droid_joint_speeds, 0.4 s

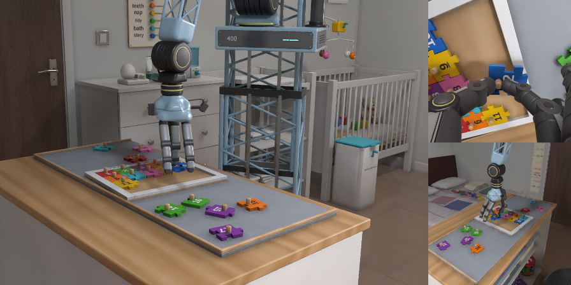R joints 4 55 -6 109 16 17 -55, 655 -86 93, 0 0 -100, 85 53 0, 7, tips 0 -18 175, 30 99 175, 0 12 177, -30 99 175. Torso joints 765. Base. Camera 1973 451 480, -93 -29 -24, -30 95 1

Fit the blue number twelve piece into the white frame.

[0.37, 0.13, 0.11, -0.21, -0.39, 0.05, -0.74, 1.00, 0.000, 0.000, 0.000, 0.000, 0.000, 0.000, 0.000, 0.000, 0.000, 0.000, 0.000, 0.000, 0.004, 0.000, 0.000, 0.000]
